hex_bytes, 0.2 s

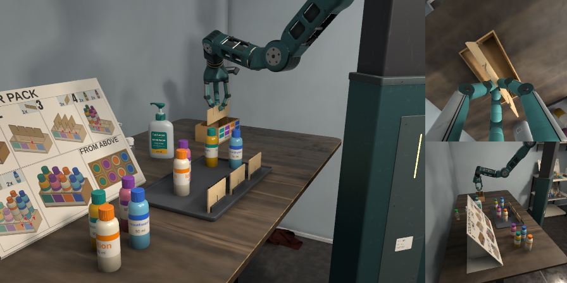R 22 283 1464, 8 100 0, 4 0 -100, 0, tips 0 -7 151, 9 5 153, -6 4 151. Base. Camera 398, 0 27 96, 100 -1 0

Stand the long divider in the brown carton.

7F380884D800800800FFF800800800800800800800800800800800800
